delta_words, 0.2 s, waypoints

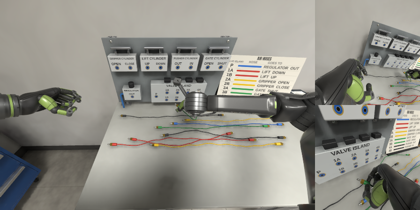R 115 393 432, -40 84 36, 73 6 68, 0, tips 18 37 106, 19 58 108, 6 45 63, -10 43 56, -22 42 51. L -273 257 298, 78 61 15, 19 1 -98, 15, tips 17 -25 107, 17 -68 108, 6 -44 74, -10 -40 66, -21 -39 60. Base. Camera 1342, 0 65 76, 100 0 0

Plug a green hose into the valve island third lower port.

R right 45 up 4 away 9 tipnear 1 cw 15 tipleft 1t503521486i504479485m500500500r500500500l500500500 L right 0 open 1t500500500i499500500m500500500l500500500 B500500500
